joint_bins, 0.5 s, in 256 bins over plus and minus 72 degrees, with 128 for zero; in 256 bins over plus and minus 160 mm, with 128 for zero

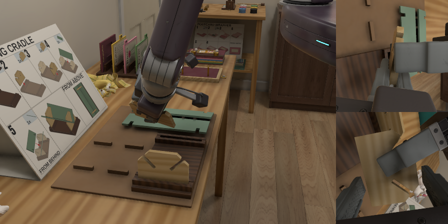R joints 5 34 67 62 99 49 -67, 495 -62 136, 37 71 -60, 30 52 80, 92. L joints -10 71 -7 98 -99 -44 83, 476 -39 130, -1 -70 -72, -53 -60 59, 12. Torso joints 808. Base. Camera 567 754 487, -14 -90 -41, -99 15 0

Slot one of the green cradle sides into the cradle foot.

135 121 128 136 117 124 130 208 126 126 129 131 134 132 124 1 128 128 128 128
